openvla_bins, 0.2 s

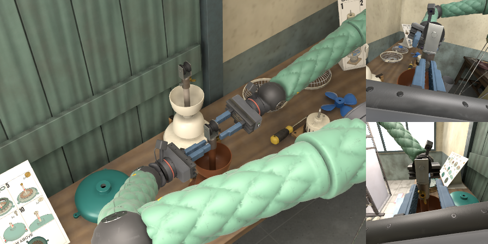R 102 23 1556, -80 48 -37, -61 -66 44, 36. L 62 70 1542, 80 -45 41, 60 54 -59, 9. Camera 1440, -6 -71 -70

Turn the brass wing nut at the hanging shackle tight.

120 120 137 128 128 128 83 128 128 128 128 128 128 0
